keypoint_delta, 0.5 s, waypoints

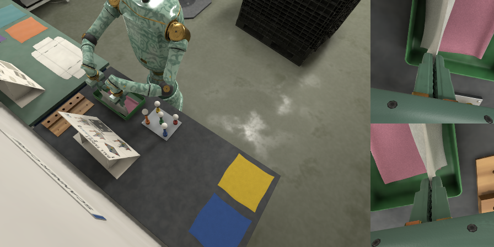R -526 1113 853, 0 100 1, -59 0 -81, 2. L -362 1111 730, -1 100 -1, 59 1 80, 2. Base. Camera 1227, 3 88 47, 100 -4 0

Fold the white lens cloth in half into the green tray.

R524530535489500481495497489 L525530534486501483492498490 B500500500
